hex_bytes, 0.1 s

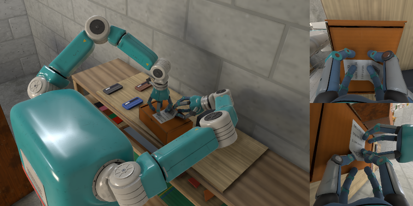R 121 740 946, -81 49 32, 3 -51 86, 30, tips 0 -25 125, 18 0 123, 0 18 123, -22 0 123. L 43 754 957, 2 100 4, 16 -4 99, 39, tips 0 27 123, 27 0 123, 0 -26 123, -27 0 124. Base. Camera 853, 2 60 80, 100 -3 0

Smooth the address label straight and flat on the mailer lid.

80F7D27B4833764796C818008117FC800800800800800800815800807800800800800800800A218008008008008008008007F37FC800800800800800800
